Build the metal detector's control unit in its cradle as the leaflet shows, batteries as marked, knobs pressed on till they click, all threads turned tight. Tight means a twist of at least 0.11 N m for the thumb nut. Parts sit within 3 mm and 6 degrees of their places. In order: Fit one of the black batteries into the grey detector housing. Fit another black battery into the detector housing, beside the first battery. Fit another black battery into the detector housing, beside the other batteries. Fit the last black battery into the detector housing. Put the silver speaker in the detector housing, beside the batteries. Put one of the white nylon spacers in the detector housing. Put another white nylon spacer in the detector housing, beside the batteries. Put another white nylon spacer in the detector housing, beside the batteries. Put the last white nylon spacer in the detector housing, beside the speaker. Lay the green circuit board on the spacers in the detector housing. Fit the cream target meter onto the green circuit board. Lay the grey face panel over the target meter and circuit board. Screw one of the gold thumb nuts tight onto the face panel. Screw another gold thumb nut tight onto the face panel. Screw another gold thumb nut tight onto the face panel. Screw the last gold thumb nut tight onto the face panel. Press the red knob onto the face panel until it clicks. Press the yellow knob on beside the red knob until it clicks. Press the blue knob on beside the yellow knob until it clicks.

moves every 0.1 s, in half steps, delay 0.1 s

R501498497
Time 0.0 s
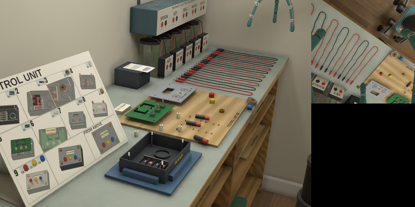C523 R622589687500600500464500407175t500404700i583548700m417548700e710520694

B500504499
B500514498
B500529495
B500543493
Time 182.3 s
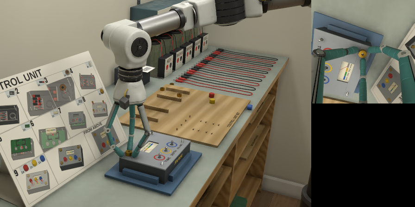C523 R487640502500600500413500550024t500481699i516510699m484509699e553552561

R502498499500340500500m504498500
R502498499500366500500t500504500i497498500m504498500
R502498499500414500500t500504500i496498500m504498500
R502498499500458500500t500499500i497498500
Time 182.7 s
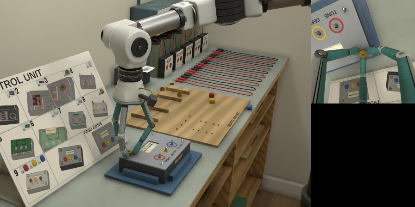C523 R487640502500600500405500470016t500485699i513508699m488507699e553552561

Ri501500500m500501500
Rt500507498i494495497m507497497
Rt500514496i485491494m515492494
R504498498500508500500
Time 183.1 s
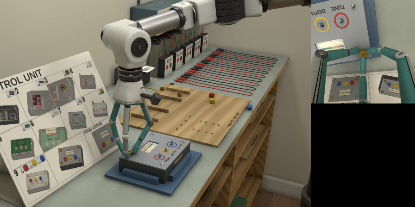C523 R487641502500600500409500459013t500487699i511507699m490506699e553552561

R504498498500550500500e501510497
R502498499500598500500
R502498499500634500500m512491495
R501498497500652500500
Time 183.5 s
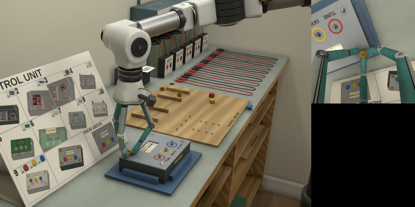C523 R487641502500600500401500489012t500487699i510507699m491507699e553552561

R501498497500658500500
R501498497500660500500
R501498497500662500500t500513496i486490494m515490494
R501498497501662502500t500514495i484489493m517489493
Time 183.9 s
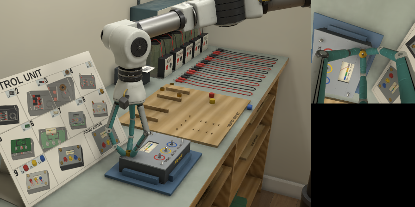C523 R487641502500600500427500569012t500487699i510507699m490506699e553553561

R501498497501662502500t500516494i482488492m519488491
R501498497500662500500
R501498497500662500500i483488492
R499498498500662500500i483487492m519487491
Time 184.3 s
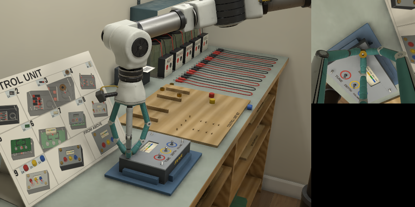C523 R488641502500600500509500600011t500488699i509507699m490507699e553553561

R499496498500660500500
R500496500500660500500
R500498500500662500500
R500498500501662502500e501510497
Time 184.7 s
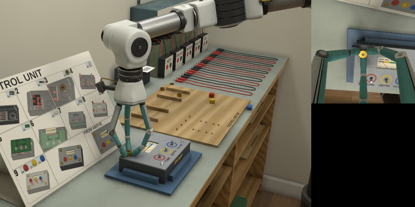C523 R488641502500600500583500556011t500488699i509507699m490507699e553554561

R500498500503662501500
R500496500502662499500
R500498500500662500500
R500498500500662500500
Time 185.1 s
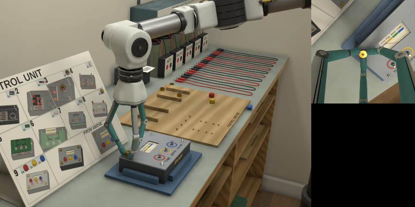C523 R488641502500600500595500470011t500488699i510507699m490507699e553555561

R500496500500662500500
R500496500500662500500
R500498500500660500500
R501498502500660500500
